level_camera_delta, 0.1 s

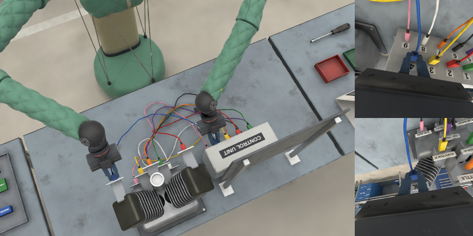R -227 1246 237, 23 83 -51, 91 0 42, 17. L 170 1402 415, 24 82 -52, 91 -1 41, 17. Base. Camera 2401, 1 94 35, 100 -1 0

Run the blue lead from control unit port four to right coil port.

R500503500499500499483 L500502500499500500483 B500500500
